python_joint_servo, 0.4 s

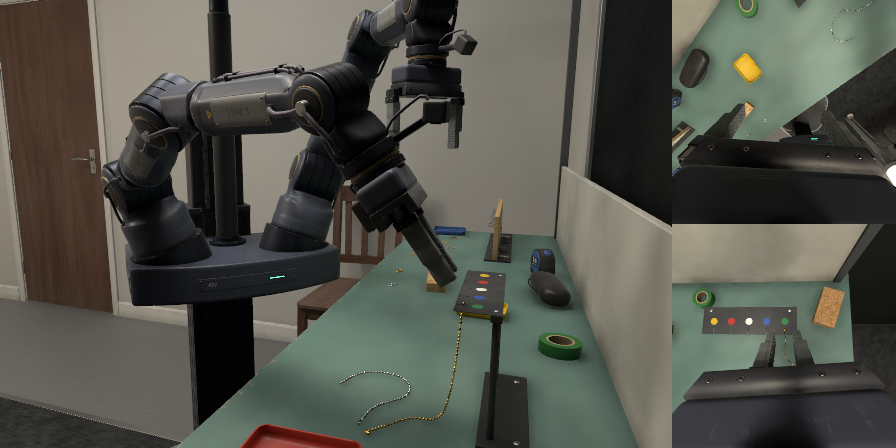R joints -14 72 23 27 -24 60 -29, 739 68 188, 37 44 -82, 77 -64 0, 25. L joints -10 15 1 79 -20 89 12, 457 236 323, 0 0 -100, 0 -100 0, 110. Torso joints 507. Camera 1156 -255 328, -89 42 -17, 42 91 0
right.servo_j([-0.244, 1.254, 0.397, 0.478, -0.417, 1.042, -0.506])
right.gripper.move(0.025)
left.servo_j([-0.174, 0.270, 0.014, 1.384, -0.347, 1.556, 0.206])
left.gripper.move(0.110)
torso.move(0.507)

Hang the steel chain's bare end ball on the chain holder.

right.servo_j([-0.246, 1.292, 0.407, 0.367, -0.435, 1.396, -0.859])
